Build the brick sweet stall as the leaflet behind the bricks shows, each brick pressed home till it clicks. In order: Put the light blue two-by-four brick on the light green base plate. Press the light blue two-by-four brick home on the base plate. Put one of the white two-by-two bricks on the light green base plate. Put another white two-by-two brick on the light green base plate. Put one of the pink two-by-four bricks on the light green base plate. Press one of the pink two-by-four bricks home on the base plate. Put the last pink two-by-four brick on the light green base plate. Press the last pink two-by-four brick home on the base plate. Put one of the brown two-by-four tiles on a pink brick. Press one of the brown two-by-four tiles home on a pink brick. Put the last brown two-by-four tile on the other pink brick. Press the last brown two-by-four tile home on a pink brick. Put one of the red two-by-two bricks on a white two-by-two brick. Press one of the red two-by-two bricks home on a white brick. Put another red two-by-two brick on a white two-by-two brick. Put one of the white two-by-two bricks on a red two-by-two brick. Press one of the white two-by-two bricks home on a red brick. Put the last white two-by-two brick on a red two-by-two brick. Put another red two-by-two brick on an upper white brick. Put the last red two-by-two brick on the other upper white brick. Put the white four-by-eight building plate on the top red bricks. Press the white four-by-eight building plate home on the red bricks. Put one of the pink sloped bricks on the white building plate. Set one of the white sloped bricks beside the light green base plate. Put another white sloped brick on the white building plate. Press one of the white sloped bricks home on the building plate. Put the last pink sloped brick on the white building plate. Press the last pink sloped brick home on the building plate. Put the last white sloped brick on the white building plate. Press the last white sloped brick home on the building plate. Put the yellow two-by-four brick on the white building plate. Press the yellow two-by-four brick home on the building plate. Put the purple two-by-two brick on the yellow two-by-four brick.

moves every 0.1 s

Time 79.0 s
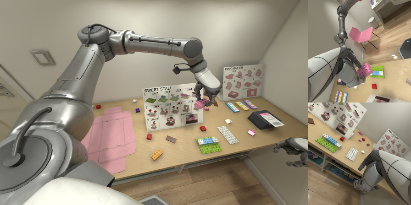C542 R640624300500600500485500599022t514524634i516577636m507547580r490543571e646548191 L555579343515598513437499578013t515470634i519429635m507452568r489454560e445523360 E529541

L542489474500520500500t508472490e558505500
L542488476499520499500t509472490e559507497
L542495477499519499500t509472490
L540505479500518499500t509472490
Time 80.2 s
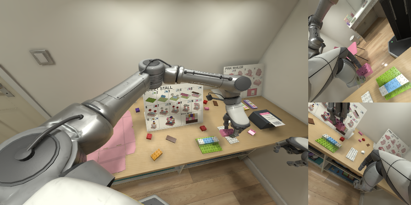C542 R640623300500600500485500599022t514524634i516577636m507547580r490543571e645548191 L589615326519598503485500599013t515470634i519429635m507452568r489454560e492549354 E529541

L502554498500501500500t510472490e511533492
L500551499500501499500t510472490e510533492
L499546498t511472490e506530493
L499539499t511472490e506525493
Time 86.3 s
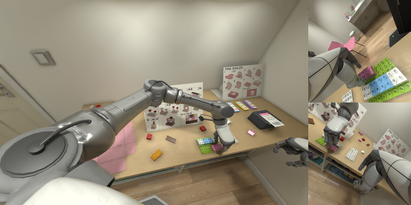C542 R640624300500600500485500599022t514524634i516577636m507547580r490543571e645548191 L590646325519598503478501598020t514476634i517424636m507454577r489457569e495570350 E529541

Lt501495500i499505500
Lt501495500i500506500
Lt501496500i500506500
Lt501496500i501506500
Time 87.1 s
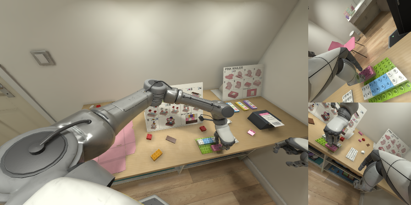C542 R640624300500600500485500599022t514524634i516577636m507547580r490543571e645548191 L590646325519598503478501598004t516466634i517438636m507453580r489457571e495570350 E529541

Lt501496500i501506500
Lt501496500i501506499
Lt501496500
Lt501496500
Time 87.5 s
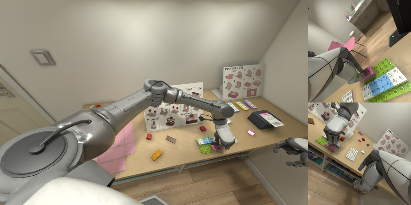C542 R640624300500600500485500599022t514524634i516577636m507547580r490543571e645548191 L590646325519598503478501598000t517461634i518445635m507453580r489457571e495570350 E529541

Lt501496500
L498502499t501496500
L498506499t501495500
L498511499t500499500e504506496
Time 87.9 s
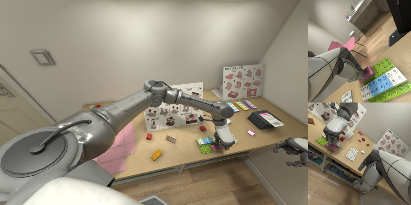C542 R640624300500600500485500599022t514524634i516577636m507547580r490543571e645548191 L590648325519598503478501598000t517458635i518444635m507453580r489457571e495571350 E529541

L498515499t500496499i500505499m500500499r500500498
L497519499t501485495i502514495m500500497r500500497
L497521499t503475490i505525489r500500497
L497521499t504470486i506529485m500500497r500500497
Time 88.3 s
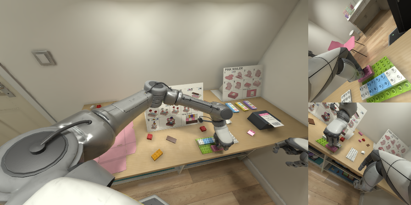C542 R641624301501600500485500599022t514524634i516577636m507547580r490543571e647549192 L591649326521598505478500597000t517457634i518446635m507453577r489457569e496572350 E529541

L497521498499500502500t504471486m500500497r500500497
Lt504471486m500500497r500500497
L497519498t503471487m500500497r500500497
L499508498t504471487m500500497r500499497
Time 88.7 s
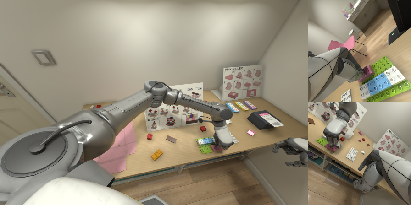C542 R641624301500600500485500599022t514524634i516577636m507547580r490543571e647549192 L591649326521598506477499597000t518456634i518446635m507453574r489457565e496572350 E529541

L500498498t504471487i506528485m500500497r500499497
L500496499t504471487m500500497r500499497
L499496499t504471486m500500497r500499498
Lt504471486m500499497r500499498
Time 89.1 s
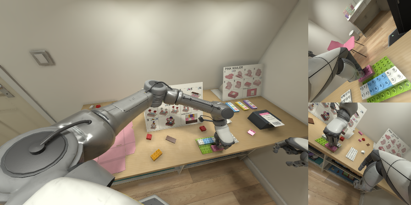C542 R640624300500600500485500599022t514524634i516577636m507547580r490543571e645548191 L590648325519598504478500597000t517456634i518447635m507453570r489455562e494571349 E529541

Lt504471486r500498499
Lt504471486m500499498
Lt504471486
Lt504471486
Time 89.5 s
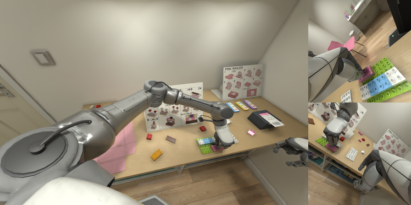C542 R640624300500600500485500599022t514524634i516577636m507547580r490543571e645548191 L590648325519598504478501597000t517456634i518446635m507452568r489454561e495571350 E529541

L499500500t504479491i504521490m500499498r500499498
Lt502488495i502512495m500499497
Lt501497498i501502499r500499498
L499499499t501498498i501501499m500501502r500500501
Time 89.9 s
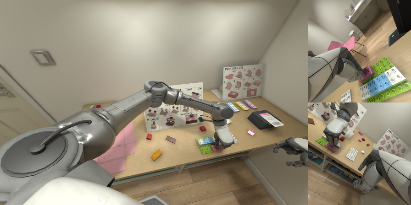C542 R640624300500600500485500599022t514524634i516577636m507547580r490543571e645548191 L590648325519598504478501597000t517457634i518446635m507450565r489453559e495572350 E529541

Lm500501505r500502503
Lt500498499m500502506r500502504
Lm500501505r500502504
R499495500t500496501i500504500 L498495500r500501503
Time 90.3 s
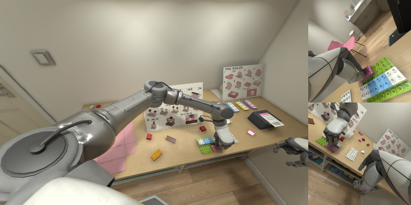C542 R640624300500600500485500599022t514524634i516577636m507547580r490543571e645548191 L590648325519598504478501597000t517458633i519444635m507453571r489455563e495572349 E529541

R499488500t499495501i500505500 L498487500t499505500i499496501m500500509r500502509e503492501
R498479499 L495479501t500502501i500498501e497485505
R498472499t500498500 L489475504
R498468499 L479474510i500501500
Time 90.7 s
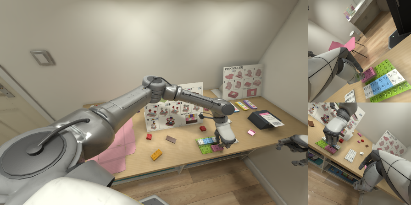C542 R640616300500600500485500599029t513519635i516582636m507547580r490543571e645545190 L588641326519598504477500597000t517460634i519442636m507453579r489457571e492566352 E529541

R498467500 L469474516t500498500
R498472500 L463475520t500497500i499501500e467485516
R499477500 L462477520i500501500e467485514
R499486500 L466479518t501497500e471487511
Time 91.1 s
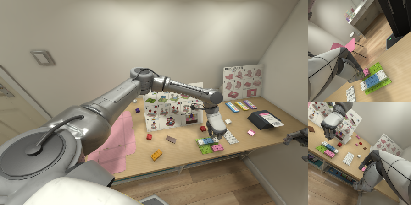C542 R640605300501600500485500599029t513519634i516582636m507547580r490543571e644540188 L575631333520598504477500597000t517458634i518443636m507453580r489457571e479559359 E529541

R499493499 L470482515i500502499e473488509
R499498499e500499503 L476485512t502490496i502513495m500500499r500500499
Re501499503 L481488509t502479491i504524489m500500496r500500497
L487492506t503477490i505525489
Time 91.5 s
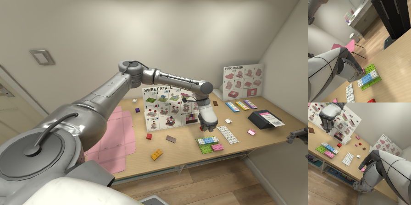C542 R640603300500600500485500599029t513519634i516582636m507547580r490543571e644538188 L565624339520598504478500597000t518456634i518445635m507452578r489457570e468554362 E529541

Lt503487495i503515494m500500497r500500497
L498499500t501496498i501505498m500500497r500500497
Lt500500499i500502499m500500497r500500497
Lm500500497r500500497
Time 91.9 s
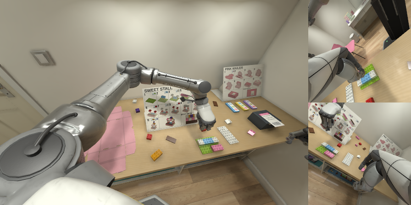C542 R640604300500600500485500599029t513519634i516582636m507547580r490543571e644539188 L564624340519598504478501597000t517457634i520445635m507452574r489457566e467554362 E529541

Li499502499m500500497r500499498
Lm500500499
R497499500 Lr500499500
Lm500500501
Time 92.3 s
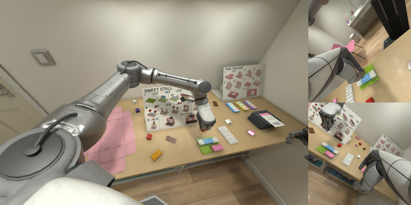C542 R640604300500600500485500599029t513519634i516582636m507547580r490543571e644539188 L564624340519598504478501597000t517458633i519445635m507452572r489456565e467554362 E529541

Lm500500501
L498499499m500500501
hold
Li500503499
R499495500e501497503 L499495499e502501500
R499488500e501490503 L499488500e502494500
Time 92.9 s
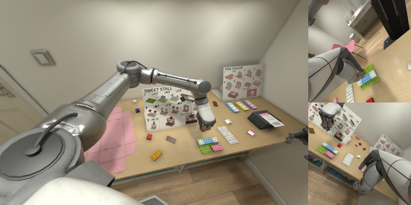C542 R640603300500600500485500599029t513519634i516582636m507547580r490543571e644539188 L564623339519598504478501597000t517458633i518445635m507452573r489455565e467554362 E529541

R498479499e501483502 L499480500e502484500
R498473499e501479502 L498474499e502477500
R498470499e501477502 L498471499e502476500
R499473499e501478503 L498473499e502477500
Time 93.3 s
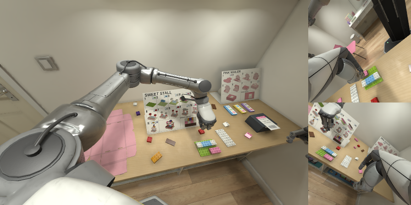C542 R640602300500600500485500599029t513519634i516582636m507547580r490543571e644539188 L564622339519598504478500597000t517458633i518445635m507452573r489455565e467555362 E529541

R499475500e501478503 L499475500e502478500
R499476500e501479503 L499476500e502479500
R498476500e501480503 L499477500e502480500
R498478499e501482503 L498479499t501497499e502481500
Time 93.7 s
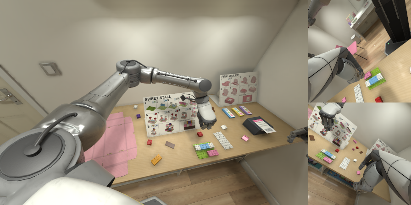C542 R640602300500600500485500599029t513519634i516582636m507547580r490543571e644539188 L564622339519598504478501597000t517458633i518445635m507452573r489455565e467554362 E529541

R498480499e501483503 L498480499e502482500
R499481499e501484503 L498481499e502483499
R499485500e502485504 L499485500e503485499
Re502491504 Le503492500
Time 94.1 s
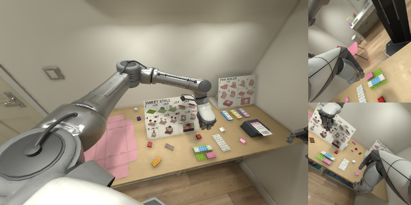C542 R640603300500600500485500599029t513519634i516582636m507547580r490543571e644539188 L564623339519598504478501597000t517458633i518445635m507452573r489455565e467555362 E529541

hold
hold
hold
L498498499
hold
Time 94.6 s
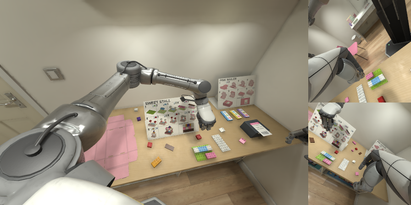C542 R640604300500600500485500599029t513519634i516582636m507547580r490543571e644538188 L564624339519598504478501597000t517458633i518445635m507452573r489455565e467554362 E529541

R498498499 B501497505
B502491513
B503484523
B504477533
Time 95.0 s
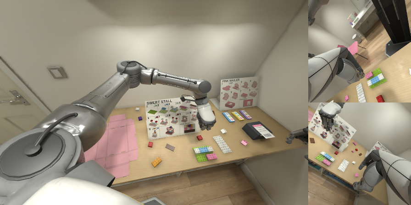C542 R640603300501600500485500599029t513519634i516582636m507547580r490543571e645538188 L564624339519598504478501597000t517458633i518445635m507452573r489455565e468554362 E529541

B506470542
B508464551
B509460558
B510455566
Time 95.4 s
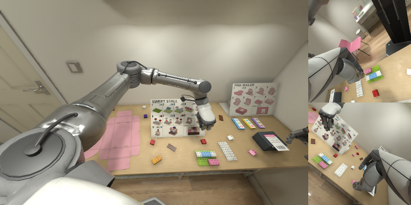C542 R640603300500600500485500599029t513519634i516582636m507547580r490543571e644538189 L564624340519598504478500597000t517458633i518445635m507452573r489455565e467554362 E529541

B512451572
B513448577
B514445580
B514443583
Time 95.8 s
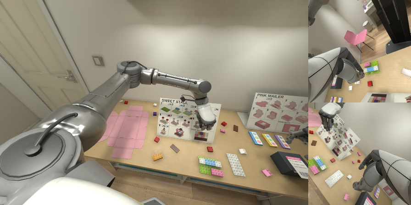C542 R640603300500600500485500599029t513519634i516582636m507547580r490543571e644538189 L564624340519598504478501597000t517458633i518445635m507452573r489455565e467554362 E529541

B514442585
B514442586
B515441585
B515443583
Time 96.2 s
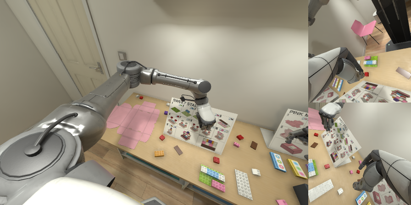C542 R640603300500600500485500599029t513519634i516582636m507547580r490543571e644538189 L564624340519598504478501597000t517458633i518445635m507452573r489455565e467554362 E529541

B514445580
B512448576
B511452570
B510457563
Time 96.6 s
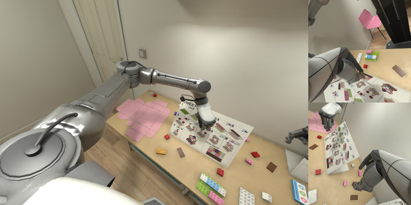C542 R639604300500600500485500599029t513519634i516582636m507547580r490543571e643538189 L563624340519598504478501597000t517458633i518445635m507452573r489455565e466554362 E529541

B509461557
B507466549
B506473540
B505479530
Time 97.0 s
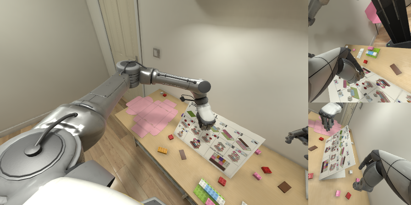C542 R639604300500600500485500599029t513519634i516582636m507547580r490543571e645538190 L563624340519598504478501597000t517458633i518445635m507452573r489455565e466554361 E529541

B503486521
B501492511
hold
hold
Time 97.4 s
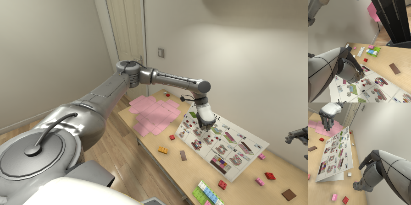C542 R639603300500600500485500599029t513519634i516582636m507547580r490543571e644538188 L563624339519598504478501597000t517458633i518445635m507452573r489455565e466554362 E529541

hold
hold
hold
E491502
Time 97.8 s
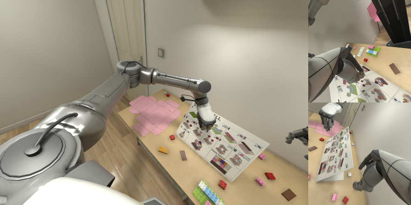C542 R640603300500600500485500599029t513519634i516582636m507547580r490543571e644538188 L564624339519598504478501597000t517458633i518445635m507452573r489455565e467554362 E529541

E468506
E435512
E400518
E373523
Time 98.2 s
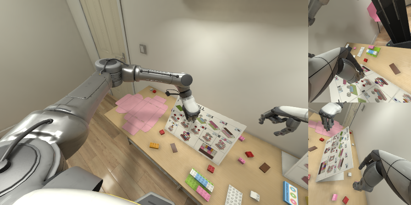C544 R623603328500600500465500594029t513519634i516582636m507547580r490543571e650537220 L540623351518598508458501591000t517458633i518445635m507452573r489455565e441553354 E517543

E356526
E353526
E363524
E387520
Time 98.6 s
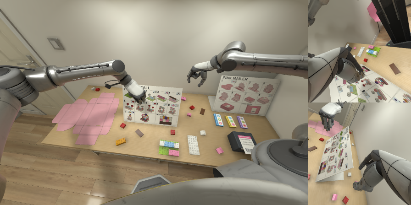C550 R547601384500600500418500558029t513519634i516582636m507547580r490543571e630535309 L466621357511598516414501552000t517458633i518445635m507452573r489455565e382551303 E483549

E422514
hold
hold
hold
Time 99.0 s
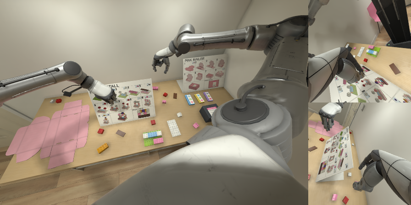C553 R505600393500600500406500534029t513519634i516582636m507547580r490543571e605535342 L434620345506598519404501527000t517458633i518445635m507452573r489455565e368551271 E468552

hold
hold
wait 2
R509499493
R520498487499501500500
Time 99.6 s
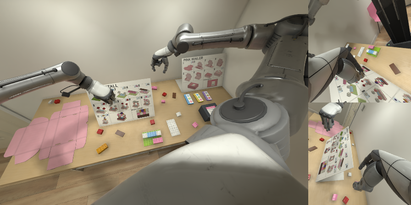C553 R506600392501600500406500534029t513519634i516582636m507547580r490543571e606534342 L434620344506598519404501527000t517458633i518445635m507452573r489455565e368550270 E467552

R531498482499502501500
R539498479499502501500
R546498476498502501500
R550498475497503500500
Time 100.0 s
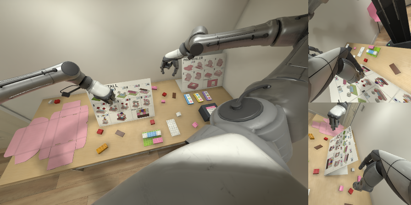C553 R521600384499600499407500536029t513519634i516582636m507547580r490543571e614523329 L434620344506598519404501527000t517458633i518445635m507452573r489455565e367551270 E467552

R553498477497503500500
R554498480496502501500
R556497484496502501500
R556496490496502501500
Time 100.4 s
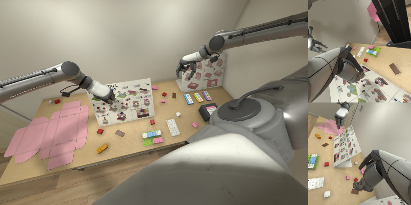C553 R543599376497600495408500540029t513519634i516582636m507547580r490543571e619509312 L433620345506598519404501527000t517458633i518445635m507452573r489455565e367551271 E467552

R555495503495501501500
R549493518495500502500
R534492536495498502500
R517493549495497501500
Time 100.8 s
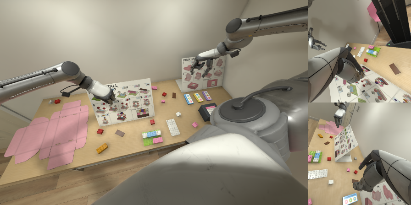C553 R562597383494599489409499541030t513519634i516582636m507547580r490543571e621509309 L433620345506598519404500527000t517458633i518445635m507452573r489455565e367551271 E467552

R501494556496496500500
R491493557497497500500
R484493555498498500500
R481494553498500500500
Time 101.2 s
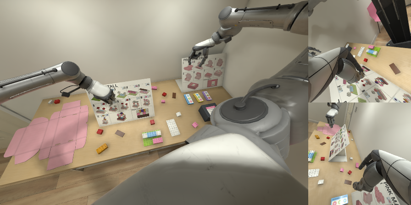C553 R561595405494598483407500537030t513519634i516582636m507547580r490543571e615521327 L433620344506598519404501527000t517458633i518445635m507452573r489455565e367551270 E467552

R477495552498503501500e467528548
R473496551498506501500e463525544
R467496547498510501500e462519538
R463498541498515501500
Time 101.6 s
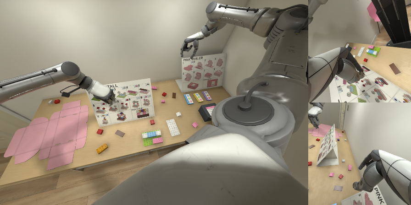C553 R551594426490597479410500544030t513519634i516582636m507547580r490543571e601531345 L433620344506598519404500527000t517458633i518445635m507452573r489455565e367551270 E467552

R461499531499518501500
R463500521500519501500
R466501512500520501500
R468501507500520501500
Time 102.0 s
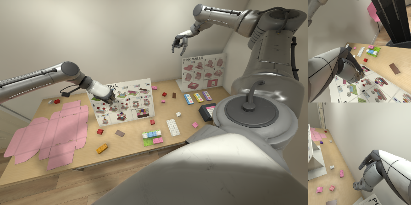C553 R538594436484597480422501563030t513519634i516582636m507547580r490543571e595533350 L434620344506598519404501527000t517458633i518445635m507452573r489455565e367550270 E467552

R469502503500520501500
R469503499500520501500
R469505497500520501500
R470507495500520501500
